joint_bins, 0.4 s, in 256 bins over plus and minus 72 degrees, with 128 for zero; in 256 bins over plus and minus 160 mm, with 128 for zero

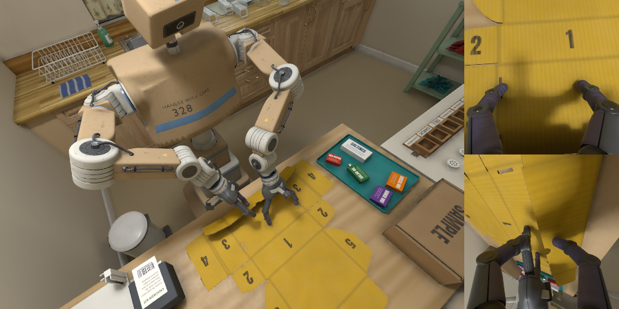R joints 105 14 -122 105 -35 -21 0, 469 -45 911, 45 37 -81, -89 18 -42, 39, tips 0 -31 147, 0 24 145. L joints 93 -5 -114 68 -59 -19 -105, 536 54 866, 51 -1 -86, 1 -100 1, 110, tips 0 64 145, 0 -63 147. Torso joints 498. Base. Camera 717 -183 1609, -55 25 -80, 54 83 -12

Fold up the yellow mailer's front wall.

137 130 133 144 118 125 141 216 128 111 128 128 159 125 128 128 128 129 128 128 129 192 128 128 128 128 128 128 128 128 128 128
